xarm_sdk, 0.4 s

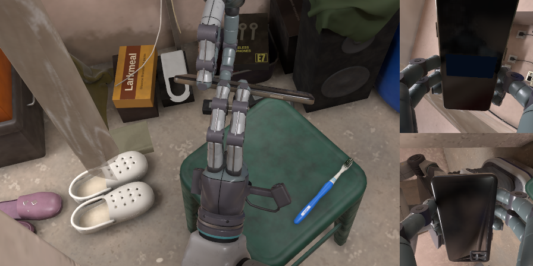R 407 -331 863, -28 77 -57, 22 -53 -82, 71, tips 0 -46 146, 12 42 146, -12 42 147. L 368 -328 857, 27 -74 62, 22 -58 -79, 70, tips 0 48 145, 12 -38 146, -12 -38 147. Camera 202 -67 1322, 33 -36 -87, -84 -53 -10
right.set_servo_cartesian([406.8, -331.0, 862.7, -125.1, -1.1, 20.6])
right.set_gripper_position(481)
right.move_thumb(0.0, -46.1, 145.5)
right.move_index(11.5, 42.5, 146.4)
right.move_middle(-11.5, 42.3, 146.6)
left.set_servo_cartesian([368.1, -327.5, 857.4, -52.0, 0.3, -160.0])
left.set_gripper_position(469)
left.move_thumb(0.0, 48.4, 145.3)
left.move_index(11.5, -38.1, 146.3)
left.move_middle(-11.5, -38.5, 146.8)

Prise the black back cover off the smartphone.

right.set_gripper_position(499)
right.move_thumb(0.0, -47.6, 145.2)
right.move_index(11.5, 44.4, 146.4)
right.move_middle(-11.5, 44.3, 146.5)
left.set_servo_cartesian([368.1, -327.6, 857.9, -52.0, 0.3, -160.0])
left.set_gripper_position(372)
left.move_thumb(0.0, 18.6, 141.4)
left.move_index(11.5, -15.9, 142.2)
left.move_middle(-11.5, -16.8, 142.8)
